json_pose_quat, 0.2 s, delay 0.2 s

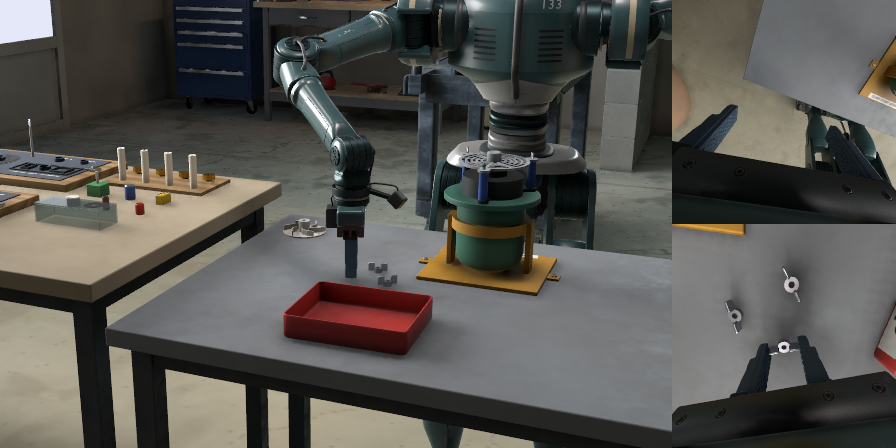R 510 -250 26, -1 0 -100, 98 20 -1, 35. L 299 373 310, 0 0 -100, 0 -100 0, 110. Base. Camera 2080 114 599, -93 -23 -29, -24 97 0
{"right": {"position": [0.510, -0.250, 0.026], "rotation": [0.003, -0.633, -0.774, 0.001], "gripper": 0.035}, "left": {"position": [0.299, 0.373, 0.310], "rotation": [0.000, -1.000, -0.001, -0.001], "gripper": 0.110}, "base": [0.000, 0.000, 0.000]}

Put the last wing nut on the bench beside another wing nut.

{"right": {"position": [0.510, -0.250, 0.018], "rotation": [0.004, -0.634, -0.774, 0.002], "gripper": 0.000}}
